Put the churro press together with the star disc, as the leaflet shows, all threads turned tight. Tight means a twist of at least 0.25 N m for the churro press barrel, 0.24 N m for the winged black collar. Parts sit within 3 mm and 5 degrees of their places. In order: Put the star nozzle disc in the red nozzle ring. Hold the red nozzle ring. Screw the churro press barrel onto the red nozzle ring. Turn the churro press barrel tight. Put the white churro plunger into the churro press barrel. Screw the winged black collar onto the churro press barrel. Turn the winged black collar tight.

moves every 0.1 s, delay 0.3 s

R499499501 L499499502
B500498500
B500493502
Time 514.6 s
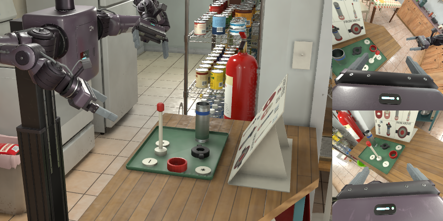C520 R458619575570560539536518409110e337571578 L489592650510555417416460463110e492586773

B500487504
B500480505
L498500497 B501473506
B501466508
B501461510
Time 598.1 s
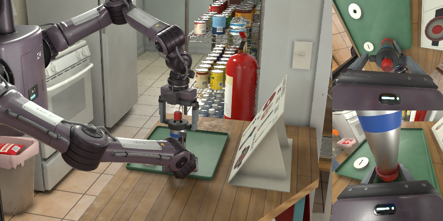C520 R511676596497544590600500504067e451613495 L511641595500600500585500448110e460552647

L498500500500466500500e501499496
L498499499500452499500
L499499499500446499500e502501497
L499500500499445500500e502501497
L499499499499445500500e501499496
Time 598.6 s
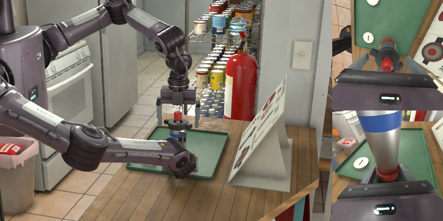C520 R511676596497544590600500504067e451613495 L511641596500600501600500497110e460552647

L498499500500448500500
L498499500500468500500e502502497
L498500499500489500500
hold
hold
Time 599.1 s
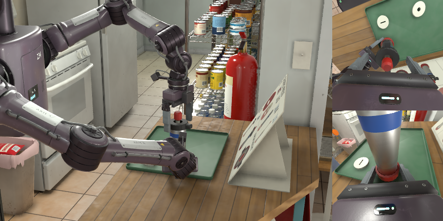C520 R511676596497544590600500504067e451613495 L511641596500600501557499582110e460553647

L499499500500501500460
L499499500500501500460
L498499500500500500460
hold
L499499499500500500460
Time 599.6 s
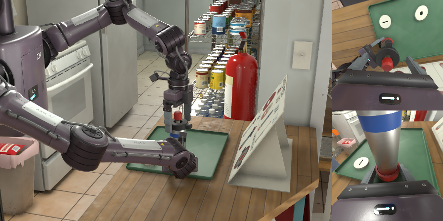C520 R511676596497544590600500504067e451613495 L511641595500600501554499584110e460552647

L499499499500500500472
hold
hold
hold
hold
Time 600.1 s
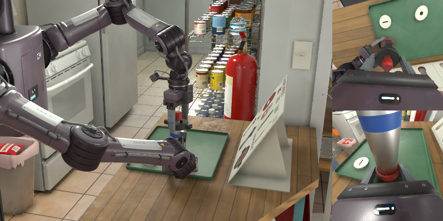C520 R511676596497544590600500504067e451613495 L511641595500600500554500584070e460552647

L499500500500504500500
L498500500500524500500
L498500500500545500500
L498500500500554500500e498490493
L499500500500555500500
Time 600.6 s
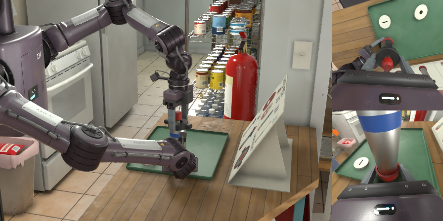C520 R511676596497544590600500504067e451613495 L511641595500600500560500580065e460552647

L499500500501556500500
L499500500501556500500e500497494
L499500501501555500500e501500497
L499500501501555500500e502501497
L499500501501555499500e503502497
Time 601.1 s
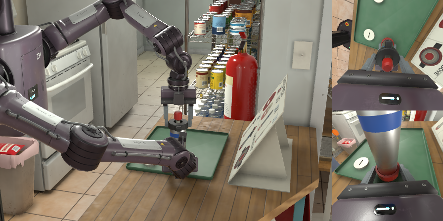C520 R511676596497544590600500503067e451613495 L511641595500600500599500489065e458547645

L499500500501553499500
L499500500501540500500e501500495
L500500500501526500500e503505497
L500500500501519500500
L499500500501518499500
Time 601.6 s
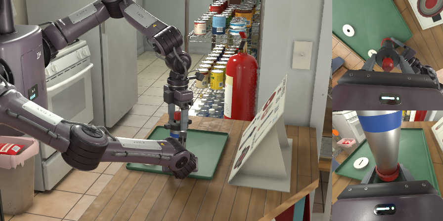C520 R511676596497544590600500503067e451613495 L510641595500600500543500410065e458546645

L499500500501518499500
L500500500501518499500
L500500500501519500500e504505498
L500500500501519499500
L499500500501518499500
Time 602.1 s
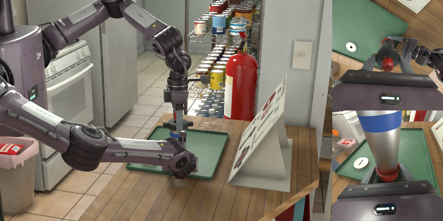C520 R511676596497544590600500503067e451613495 L510641596500600500506500400065e458546644

L499500500501518499500
L500500500501518499500
L500500500501521500500e502503496
L500500500501534499500e503505498
L499500500501548499500e503504498
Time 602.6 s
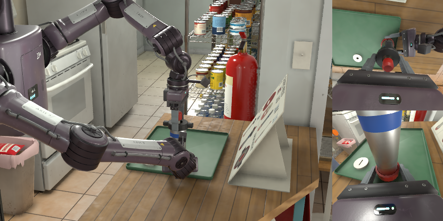C520 R511676596497544590600500503067e451613495 L510641596500600500471500404065e458546645

L499500500501554499500
L499500499501555499500e503502496
L499500499501556499500
L500500499501556499500e503503497
L499500499500556499500e503505498
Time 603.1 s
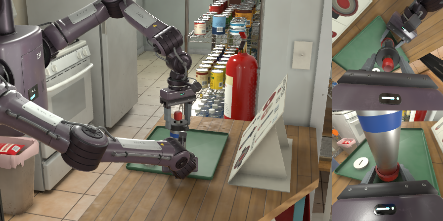C520 R511676596497544590600500503067e451613495 L510642596500600500411500455065e458546644

L499500500500552499540e502503498
L499500499500532499540
L499500499500510499540
L499500499500501499540
L499500499500500499540
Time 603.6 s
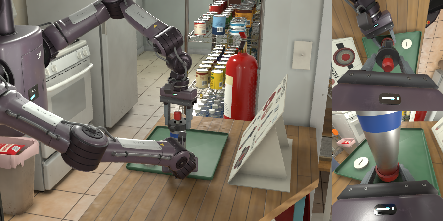C520 R511676596497544590600500503067e451613495 L511642596500600500414500551065e458547644

L499499499500500499535
hold
hold
hold
hold
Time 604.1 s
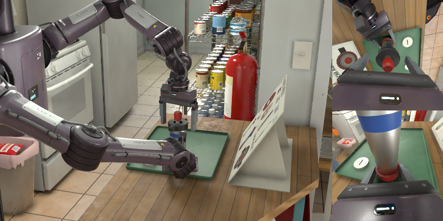C520 R511676596497544590600500504067e451613495 L511642596501600500416500554105e458547644

L498499500500496500500
L498499500500476500500
L498500499500455500500
L499500499500446500500
L499499500500444500500
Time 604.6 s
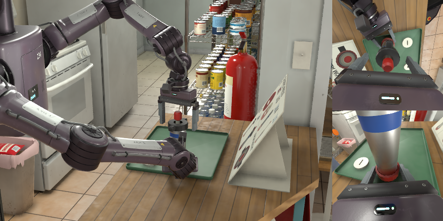C520 R511676596497544590600500504067e451613495 L511642596501600500412500547110e458547645

L498499500500444500500
L498499500500445500500e502503498
L498500499499445500500e501500497
L499499499500447499500e501499496
L499499500500460499500
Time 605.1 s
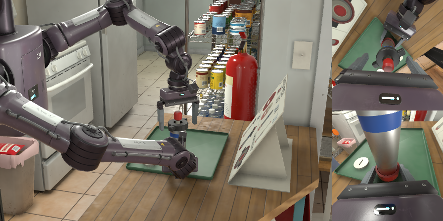C520 R511676596497544590600500504067e451613495 L511642596500600500414500448110e460553647

L498499499500475500500
L498500499500481500500
L499499499500482500500e501499496
L498499500500482500500e500494494
L498499500500482500500
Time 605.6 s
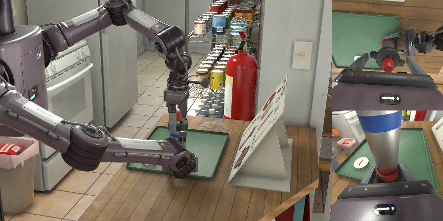C520 R511676596497544590600500504067e451613495 L511642596500600500473500404110e460553648

L499499500500482500500
L499500500500482500500
L499499499500482500500
L498499499500481500500e501499496
L498500500500481499500e500494494
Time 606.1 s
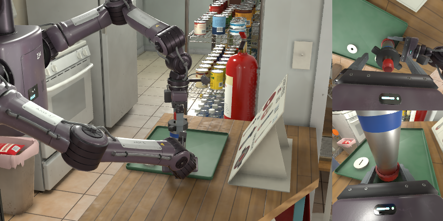C520 R511676596497544590600500504067e451613495 L511642596500600500509500400110e460553647

L498499499500482499500
L498499499500482500500
L499499500500482500500
L499499500500482500500
L499499499500482500500e502500495
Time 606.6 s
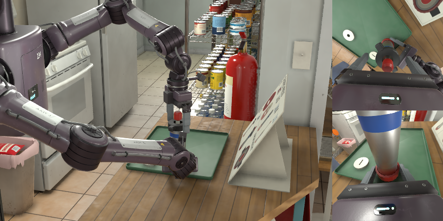C520 R511676596497544590600500504067e451613495 L510642595501600500543500410110e460552647

L499500500500482500500e500495494
L498499499500480500500
L498499499500466500500e502503498
L499499500500452500500e502502497
L499499500500446500500e502502497
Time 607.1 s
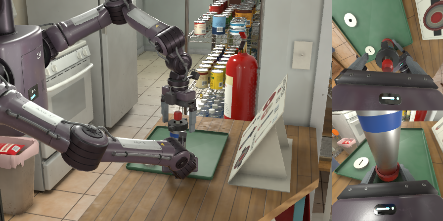C520 R511676596497544590600500504067e451613495 L511642596500600500572500431110e460552647

L498499499500444500500e501500497
L498500499500444500500e502501496
L499499499500445499500e501500497
L499499500500445499500
L498499500499448500500e501501498
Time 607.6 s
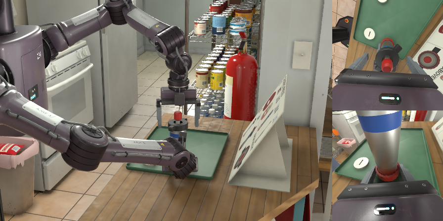C520 R511676596497544590600500504067e451613495 L511642596500600500598500518110e460552647

L498500500499468500500
L498499499500490500500
hold
L499499499500500500500
hold
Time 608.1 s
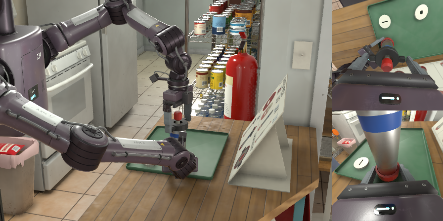C520 R511676596497544590600500504067e451613495 L511642596501600500554500584110e460552647

L499499500500500500480
hold
hold
hold
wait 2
L499499500500504500500
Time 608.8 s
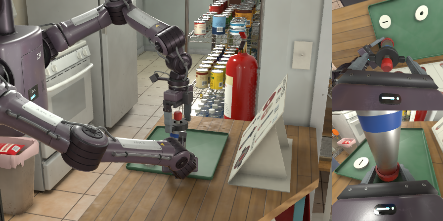C520 R511676596497544590600500504067e451613495 L511642596500600500554500584106e460552647

L499500499500523500500e500494493
L499500499501544499500
L498500499501554499500
L499500500500555500500
L499500500500554500500
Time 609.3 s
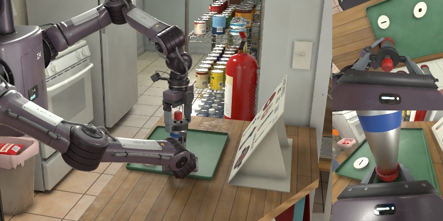C520 R511676596497544590600500503067e451613495 L511642596500600500566500575099e460551646

L499500500501555499500
L499500500501555499500e502501496
L499500500501555500500e503504498
L499500500501555500500e503503497
L499500500501555499500e503503497
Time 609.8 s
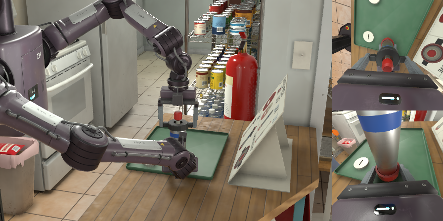C520 R511676596497544590600500503067e451613495 L511642595500600500598500480099e458546644

L499500500501555499500
L500500500501555499500e502502496
L500500500501555499500
L500500500501552499500e503504498
L499500499501539499500
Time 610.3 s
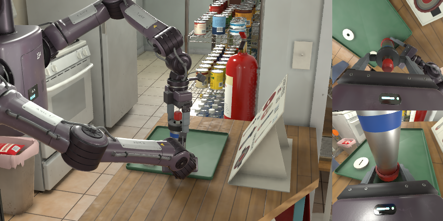C520 R511676596497544590600500503067e451613495 L510642595500600500531500405099e458547644

L499499500501525499500
L499499500500519499500
L499499500501518499500e503505498
L499499499501518499500
L500499499500520499500
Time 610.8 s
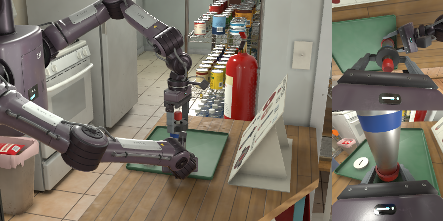C520 R511676596497544590600500503067e451613495 L510642596500600500451500413099e458547644

L500500499500534499500e502500496
L499500499501547499500e502501496
L499500499501549499500
L499500499500544499500e502502498
L499500500500535499500
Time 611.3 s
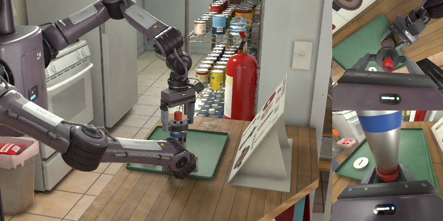C520 R511676596497544590600500503067e451613495 L511642596500600500418500443099e458547644

L499500500500527499500e503504499
L499499499500521499500e504506499
L499499499500515499500
L499500499500509499500
L499499499500505499500
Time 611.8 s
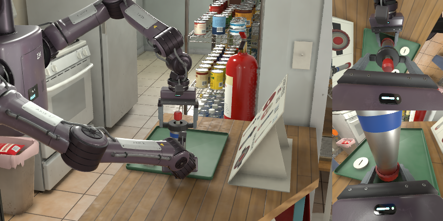C520 R511676596498544590600500503067e451613495 L511642596500600500401500514099e458547644

L499499499500504499500
L499499500500504499500
hold
L499499499500504499500
hold
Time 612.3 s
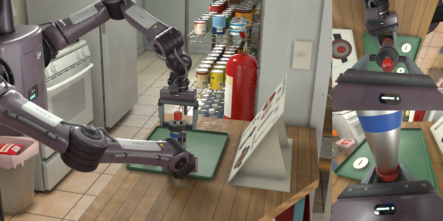C520 R511676596498544590600500502067e451613494 L511642595500600500404500528099e459548644

hold
R497499499500497500518 L498500500500503500511
hold
hold
hold
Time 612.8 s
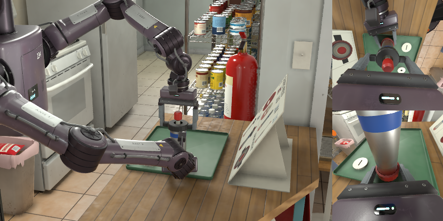C520 R511676596499544590600499501067e451614494 L511642595500600500405500530099e459547644

R498499500
L499499499
R498498498 L499497499
R498495490 L499487499
R499491481 L498475499500499499500
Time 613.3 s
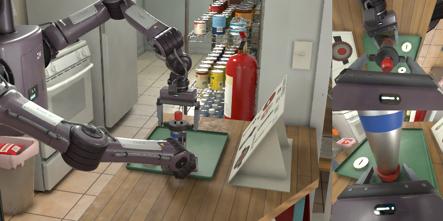C520 R511676596497544590600499504085e451613495 L511642596500600500405500532110e459547645

R500485471499500500500 L497463499500497498500
R500481463497500500500 L495458499499493496500
R500479460496500500500 L492469500497482492500
R499480461495500500500 L489484502494473487500
R500480463494500500500 L489493504492469485500
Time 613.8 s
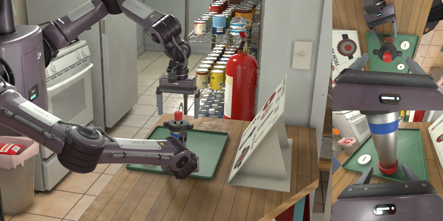C520 R511672586497546589600500504085e450611488 L511630595503600500404502529110e456543645

R500481465494499500500 L489495504490468485500
R500485472496499500500 L488495502487468486500
R500489481497500500500 L488494501485469486500
R499494490 L488494502483470486500e484510523
L488494502482471487500e485509520
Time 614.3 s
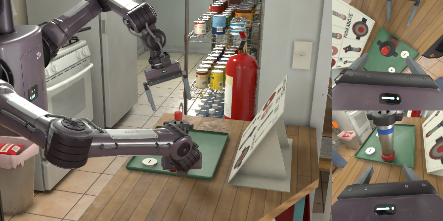C520 R512661565497554584600500504085e447600472 L505623597529595494407527475110e447543661

L487494503480472488500e487513519
L488494502478473488500e487512518
L488494502477475488500
L488494502478478489500
L491496501485486493500
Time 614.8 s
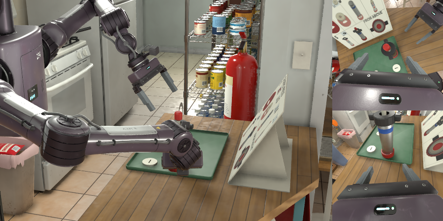C520 R512659562497556583600500503085e446597470 L499620598558581487445527421110e438550675

L495498500492494497500
L498498499496497498500
L497499497497498499500e505508500
L495500493497499499500e513524501
L496499495497499499500e516541503
